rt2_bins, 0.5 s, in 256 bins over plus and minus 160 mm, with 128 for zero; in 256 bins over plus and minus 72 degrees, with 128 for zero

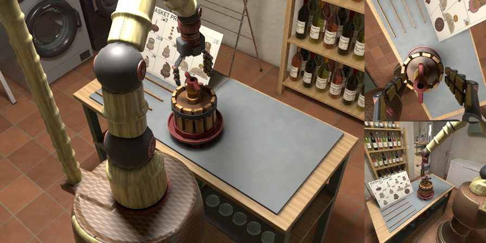R 556 114 273, -1 0 -100, 84 -55 -1, 110. Base. Camera -533 -540 1315, 59 39 -71, 49 -87 -7

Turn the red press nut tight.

0 177 83 124 129 128 159 43 128 128 128
